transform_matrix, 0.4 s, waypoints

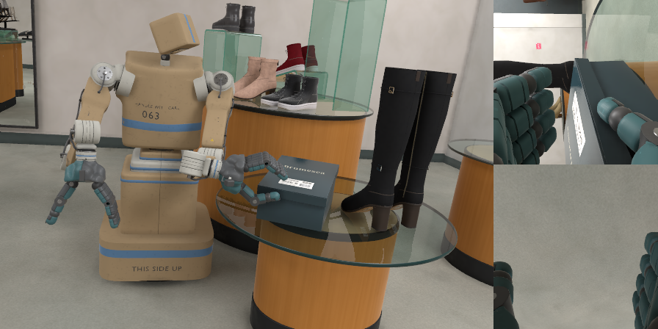R 639 -234 -17, 20 0 -98, 0 100 0, 156, tips 0 -96 181, 43 93 184, 14 93 184, -14 93 184, -43 93 184. L 715 345 138, 19 97 -15, -2 -15 -99, 54, tips 0 41 180, 43 -39 184, 14 -39 184, -14 -39 184, -43 -39 184. Camera 1951 -28 548, -94 21 -27, 19 98 9
right matrix: -0.979 -0.003 0.204 0.639 -0.003 1.000 0.000 -0.234 -0.204 -0.001 -0.979 -0.017; gripper: 0.156; thumb: 0.000 -0.096 0.181; index: 0.043 0.093 0.184; middle: 0.014 0.093 0.184; ring: -0.014 0.093 0.184; little: -0.043 0.093 0.184
left matrix: 0.981 -0.020 0.195 0.715 -0.196 -0.146 0.970 0.345 0.009 -0.989 -0.147 0.138; gripper: 0.054; thumb: 0.000 0.041 0.180; index: 0.043 -0.039 0.184; middle: 0.014 -0.039 0.184; ring: -0.014 -0.039 0.184; little: -0.043 -0.039 0.184

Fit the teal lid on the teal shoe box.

left matrix: 0.981 -0.020 0.193 0.712 -0.193 -0.143 0.971 0.346 0.008 -0.989 -0.145 0.138; thumb: 0.000 0.042 0.180; index: 0.043 -0.038 0.183; middle: 0.014 -0.038 0.184
